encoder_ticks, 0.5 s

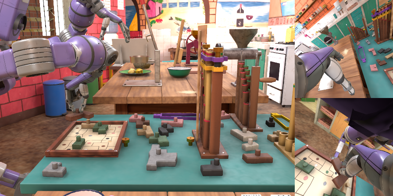R joints -33 130 75 102 136 -102 -111, 414 -194 863, 0 0 -100, -96 27 0, 1, tips 15 36 124, 16 60 125, 7 44 63, -10 43 56. L joints 142 16 -52 82 61 -115 52, 580 49 1094, 0 0 -100, -100 0 0, 96, tips 15 12 123, 21 -106 124, 4 -106 125, -13 -107 122. Torso joints 231. Base. Camera 434 -1221 1128, 22 95 -22, 97 -23 -1
1675,3531,2901,3214,3599,887,787,1,15,36,124,16,60,125,7,44,63,-10,43,56,3665,2234,1455,2985,2746,738,2639,96,15,12,123,21,-106,124,4,-106,125,-13,-107,122,231,0,0,2048

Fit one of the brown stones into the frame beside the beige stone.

1674,3580,2910,3226,3602,884,764,0,17,48,120,17,50,122,7,45,63,-10,43,56,3664,2234,1455,2985,2746,738,2640,96,15,12,123,21,-106,124,4,-106,125,-13,-107,122,231,0,0,2048
